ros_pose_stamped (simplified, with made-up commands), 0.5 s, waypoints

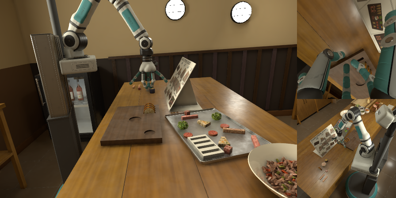R 455 -193 131, -1 1 -100, -27 -96 -1, 24, tips 0 -20 147, 112 -36 129, 12 16 147, -12 16 147, -113 -37 129. Base. Camera 163 -1274 402, 24 92 -30, 96 -27 -7
pose: {position: {x: 0.4553, y: -0.1932, z: 0.1312}, orientation: {x: -0.991, y: 0.135, z: 0.003, w: 0.003}}
gripper: {position: 0.0241}
thumb: {thumb_x: 0.0000, thumb_y: -0.0203, thumb_z: 0.1468}
index: {index_x: 0.1123, index_y: -0.0365, index_z: 0.1291}
middle: {middle_x: 0.0119, middle_y: 0.0159, middle_z: 0.1465}
ring: {ring_x: -0.0117, ring_y: 0.0162, ring_z: 0.1469}
little: {little_x: -0.1127, little_y: -0.0366, little_z: 0.1293}
base: {forward: 0.0000, left: 0.0000, turn_left: 0.000}

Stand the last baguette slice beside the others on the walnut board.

pose: {position: {x: 0.5023, y: -0.0301, z: 0.1315}, orientation: {x: -0.990, y: 0.140, z: 0.000, w: 0.005}}
gripper: {position: 0.0272}
thumb: {thumb_x: 0.0000, thumb_y: -0.0221, thumb_z: 0.1468}
index: {index_x: 0.1125, index_y: -0.0366, index_z: 0.1289}
middle: {middle_x: 0.0131, middle_y: 0.0179, middle_z: 0.1465}
ring: {ring_x: -0.0133, ring_y: 0.0180, ring_z: 0.1469}
little: {little_x: -0.1122, little_y: -0.0364, little_z: 0.1298}
